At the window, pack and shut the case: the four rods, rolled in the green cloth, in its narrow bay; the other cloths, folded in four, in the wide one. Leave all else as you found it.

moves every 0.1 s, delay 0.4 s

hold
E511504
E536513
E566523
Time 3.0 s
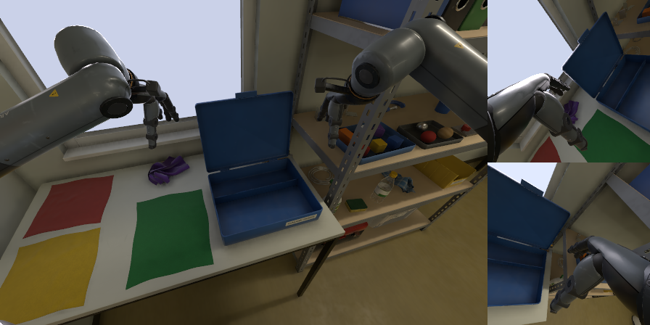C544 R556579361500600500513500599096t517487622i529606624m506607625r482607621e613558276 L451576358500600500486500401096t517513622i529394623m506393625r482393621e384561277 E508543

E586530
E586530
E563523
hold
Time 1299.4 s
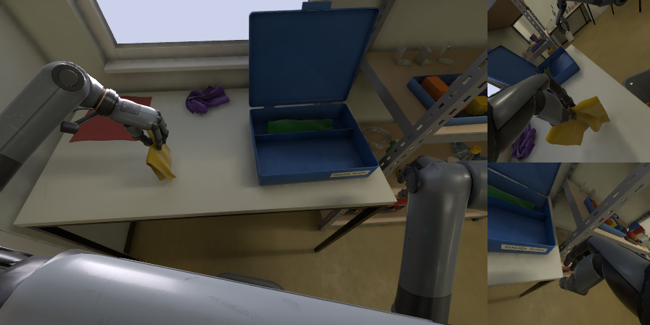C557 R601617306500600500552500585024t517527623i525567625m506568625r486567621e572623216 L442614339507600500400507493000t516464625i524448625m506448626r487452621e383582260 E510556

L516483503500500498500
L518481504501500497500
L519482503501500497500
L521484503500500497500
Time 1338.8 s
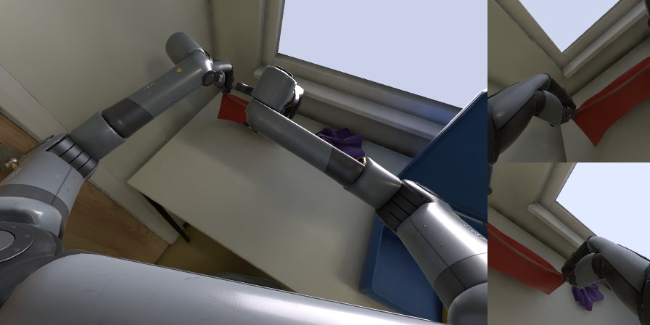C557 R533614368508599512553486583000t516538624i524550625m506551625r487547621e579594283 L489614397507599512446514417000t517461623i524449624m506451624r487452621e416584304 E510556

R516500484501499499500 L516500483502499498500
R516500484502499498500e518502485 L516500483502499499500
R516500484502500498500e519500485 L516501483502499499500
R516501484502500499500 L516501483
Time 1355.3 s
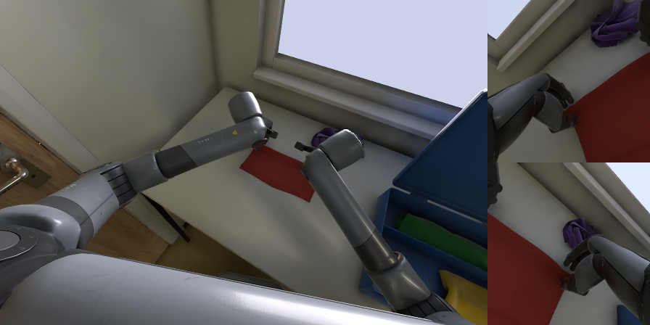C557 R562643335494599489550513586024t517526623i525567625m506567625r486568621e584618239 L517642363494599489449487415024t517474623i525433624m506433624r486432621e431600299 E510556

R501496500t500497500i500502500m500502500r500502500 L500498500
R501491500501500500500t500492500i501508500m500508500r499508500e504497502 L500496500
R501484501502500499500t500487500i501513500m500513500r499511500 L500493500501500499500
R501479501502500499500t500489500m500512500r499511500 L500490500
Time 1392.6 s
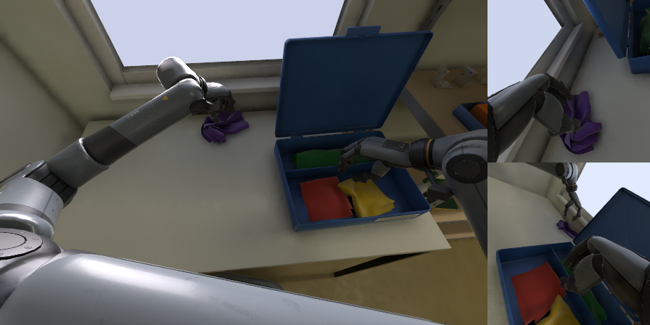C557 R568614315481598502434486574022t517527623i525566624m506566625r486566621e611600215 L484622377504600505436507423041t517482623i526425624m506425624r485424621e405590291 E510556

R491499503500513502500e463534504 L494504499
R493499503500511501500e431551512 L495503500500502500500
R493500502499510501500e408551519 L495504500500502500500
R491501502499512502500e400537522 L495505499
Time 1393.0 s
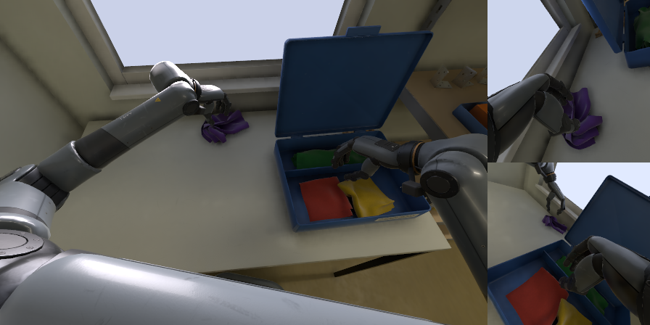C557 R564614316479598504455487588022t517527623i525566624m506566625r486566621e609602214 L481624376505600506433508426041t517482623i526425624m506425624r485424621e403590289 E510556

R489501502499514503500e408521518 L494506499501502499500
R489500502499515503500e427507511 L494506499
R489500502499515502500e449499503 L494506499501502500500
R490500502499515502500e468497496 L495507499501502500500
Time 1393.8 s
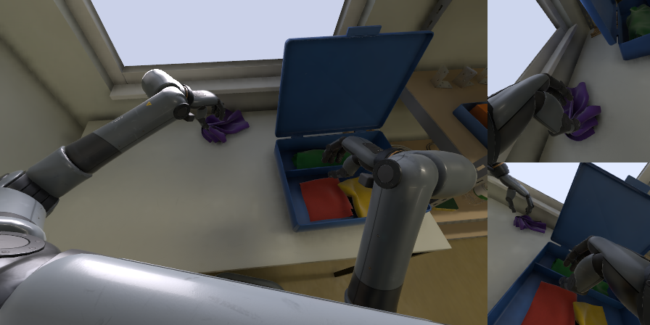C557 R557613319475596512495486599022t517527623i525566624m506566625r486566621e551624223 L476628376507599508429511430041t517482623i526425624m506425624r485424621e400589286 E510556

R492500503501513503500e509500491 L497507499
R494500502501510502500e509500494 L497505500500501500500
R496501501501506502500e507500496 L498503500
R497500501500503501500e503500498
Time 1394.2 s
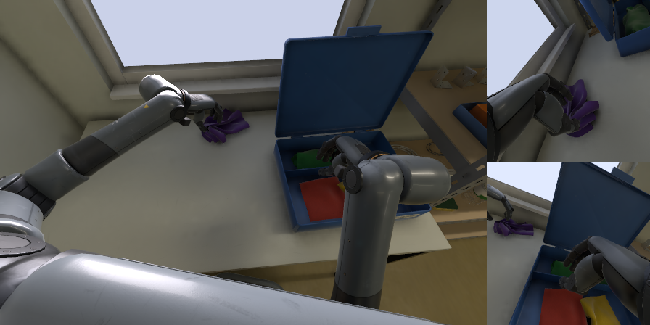C557 R552613321473594519519486597022t517527623i525566624m506566625r486566621e548624218 L474631375508599508427511432041t517482623i526425624m506425624r485424621e399590284 E510556

Re501500500
hold
L500501499
hold
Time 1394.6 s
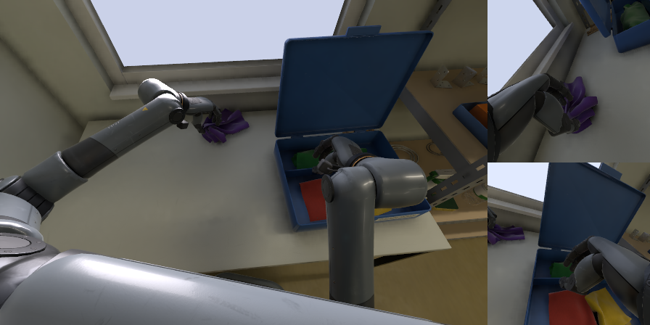C557 R550613322473593524534486593022t517527623i525566624m506566625r486566621e551624215 L473633375508599508427512433041t517482623i526425624m506425624r485424621e398590283 E510556

hold
hold
hold
L500502500
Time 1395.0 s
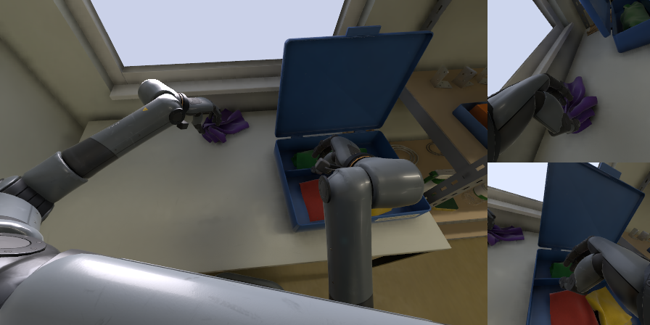C557 R549613322473593524535486593022t517527623i525566624m506566625r486566621e551624216 L473634375508599508427512433041t517482623i526425624m506425624r485424621e398590283 E510556

L500504500
L501505500499500501500
L501505500
L501505501499500501500
L500506501
L500505500499500501500
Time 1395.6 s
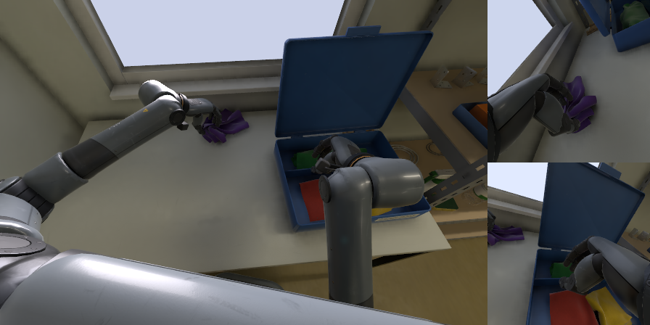C557 R549613322473593524535486593022t517527623i525566624m506566625r486566621e551624216 L473634375508599508427512433041t517482623i526425624m506425624r485424621e398590283 E510556

L501506500
L501505500
L501506500499500500500
L500506500
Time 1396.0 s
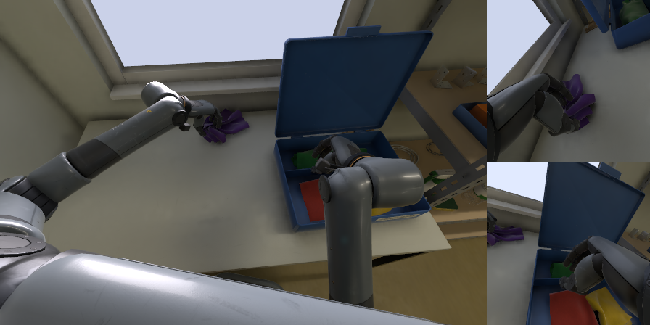C557 R549613322473593524535486593022t517527623i525566624m506566625r486566621e551624216 L473637375507600507426510433041t517482623i526425624m506425624r485424621e399591284 E510556

L501506500500500501500
L501505500500500501500
L501505501
L501505501
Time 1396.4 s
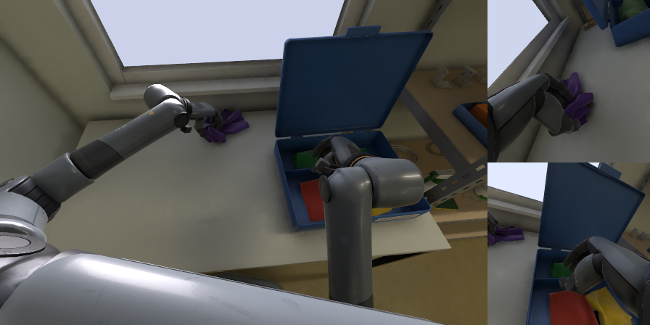C557 R549613322473593524535486593022t517527623i525566624m506566625r486566621e551624216 L473639375506600505426508433041t517482623i526425624m506425624r485424621e400591284 E510556

L501506501
L502506501
L502505502
L502504502
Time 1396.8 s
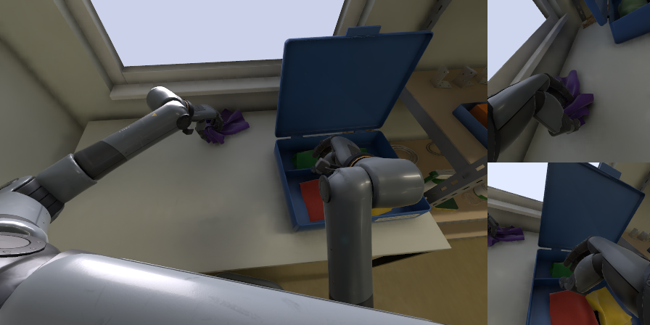C557 R549613322473593524535486593022t517527623i525566624m506566625r486566621e551624216 L474642376505600505426507433041t517482623i526425624m506425624r485424621e401592285 E510556

L502504502
hold
L501501500
hold
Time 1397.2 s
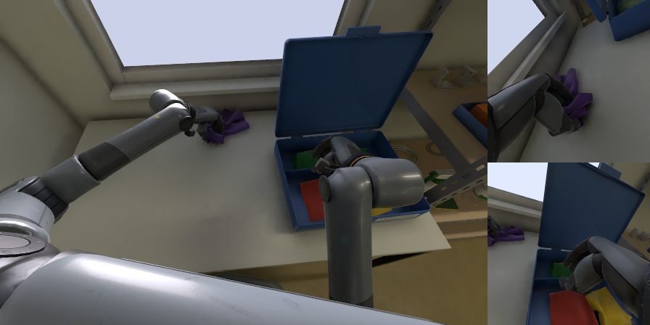C557 R549613322473593524535486593022t517527623i525566624m506566625r486566621e551624216 L474644376506600505426507433041t517482623i526425624m506425624r485424621e403593285 E510556

hold
hold
hold
L500501500
L500502500
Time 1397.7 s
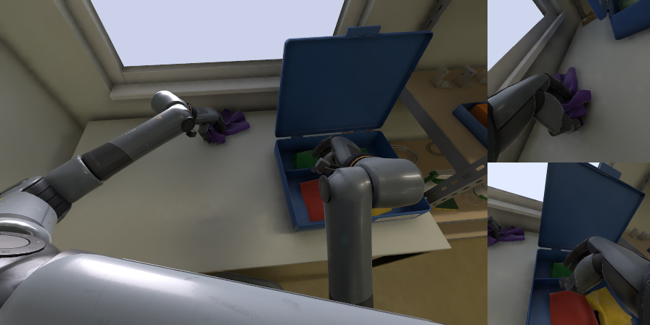C557 R549613322473593524535486593022t517527623i525566624m506566625r486566621e551624216 L475645377506600505426507433041t517482623i526425624m506425624r485424621e403594286 E510556

L500503500
L500503500
L500503500
hold
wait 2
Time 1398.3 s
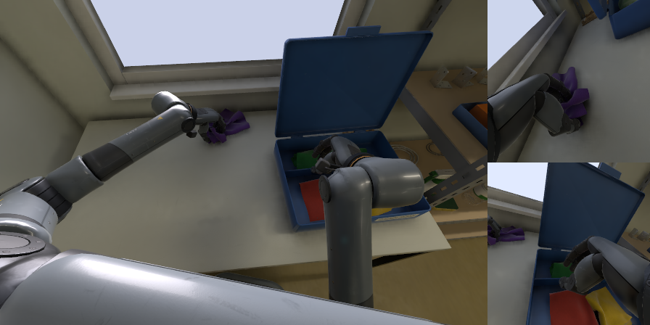C557 R549613322473593524535486593022t517527623i525566624m506566625r486566621e551624216 L475646377506600505426508433041t517482623i526425624m506425624r485424621e403594286 E510556

hold
L500504500499500500500
L500504501498500501500
L499504501498500502500
L499504500498500502500
L499504500t500499501m500499501
L499504500499500501500
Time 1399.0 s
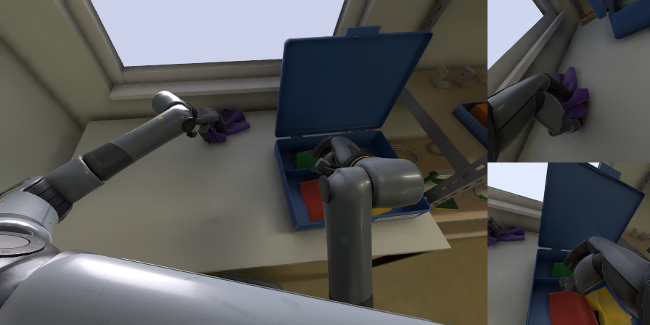C557 R549613322473593524535486593022t517527623i525566624m506566625r486566621e551624216 L475646377505600505426507433041t517482623i526425624m506425624r485424621e404594286 E510556

hold
Lt499499500
hold
hold
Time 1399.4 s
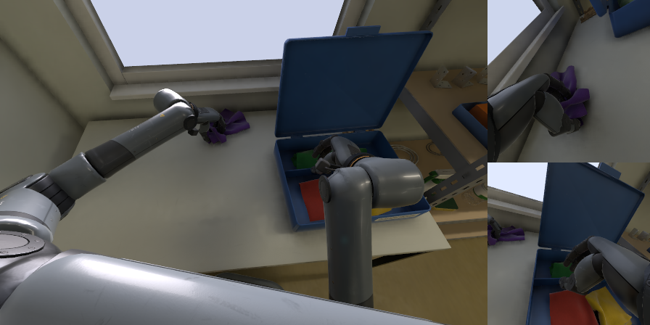C557 R549613322473593524535486593022t517527623i525566624m506566625r486566621e551624216 L475646377503600502426504433041t517482623i526425624m506425624r485424621e404594287 E510556

Lt500505499i500496500m500494500r500496500
L498504499t500512499i501490500m500487500r499490500
Lt500520499i501485500m500479499r499485500
Lt500526498i502483500m500474498r498483500
Lt501527497i502483500m500472497r499485500
L499503499t501526493i502484499m500472496r499483500
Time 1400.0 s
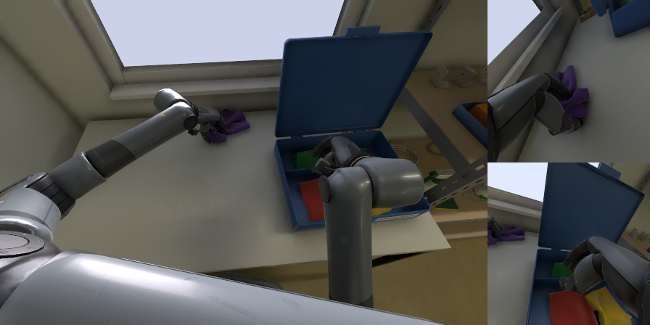C557 R549613322473593524535486593022t517527623i525566624m506566625r486566621e551624216 L475646377502600502426503433044t517483624i526423624m506423624r485423621e405593288 E510556

Li501490499m500480497
L499502500t501508496m500496501
L499502500t500494503i500499500m500510504
Lt500490505i500499500m500514504
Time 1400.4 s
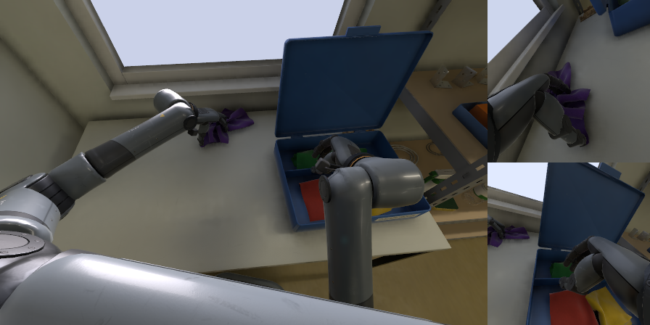C557 R549613322473593524535486593022t517527623i525566624m506566625r486566621e551624216 L475647377502600502426503433096t517512622i528401625m506392623r483403621e404593287 E510556

L500502499t500490505m500512503
L499504499m500510502
L499504499499500500500m500509501
Lt499498501i500499500m500509501
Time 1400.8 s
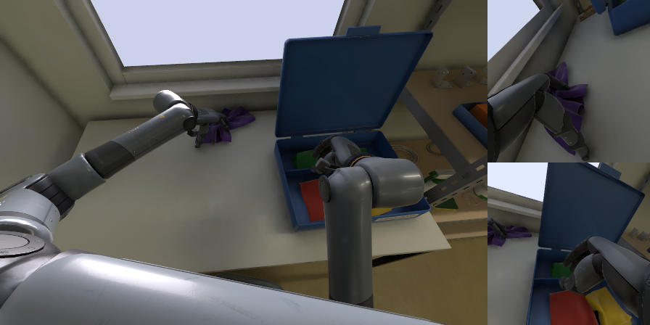C557 R549613322473593524535486593022t517527623i525566624m506566625r486566621e551624216 L474647377502600502426503433096t517521619i529394623m506384623r482393621e404594287 E510556

L498504499
Lm500507502
Lt500498501
L498505498499500500500
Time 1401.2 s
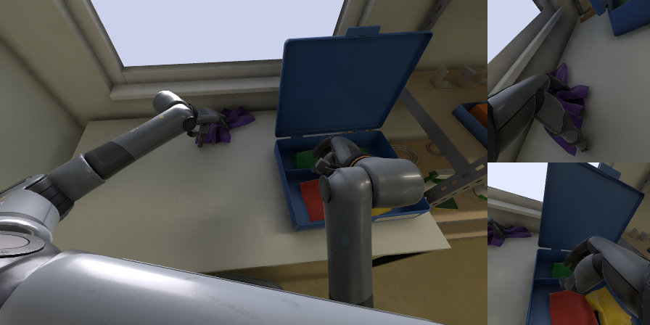C557 R549613322473593524535486593022t517527623i525566624m506566625r486566621e551624216 L474647377503600503426504433096t517514621i529395624m506391624r482393621e404594287 E510556

L498505498t500498501
Lm500504501
hold
L498504499
Lm500503501
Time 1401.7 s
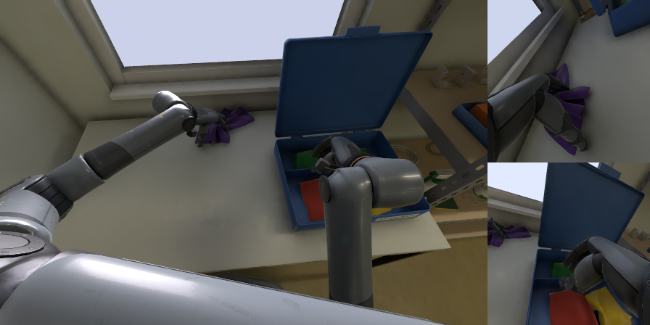C557 R549613322473593524535486593022t517527623i525566624m506566625r486566621e551624216 L474647377504600503426505433096t517513622i529394623m506394625r482393621e404594286 E510556

hold
Lm500502501
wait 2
Lm500502501
Lt499500500
hold
L499505499t500501500m500501500
L500501500500500500500t500496501i499509501m500505499r501505500
